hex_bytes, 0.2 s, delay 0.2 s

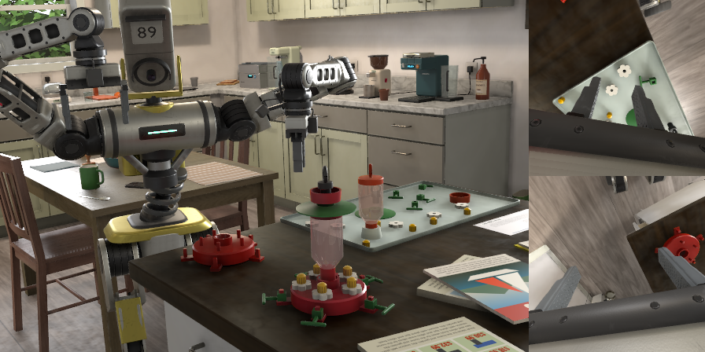R -371 181 1413, 0 100 0, 93 0 36, 110. L 68 323 1527, -1 100 0, 16 0 99, 45. Base. Camera 486, -1 22 98, 100 5 0

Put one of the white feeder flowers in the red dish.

800800800800800800000790848A0D80380254A967800800800
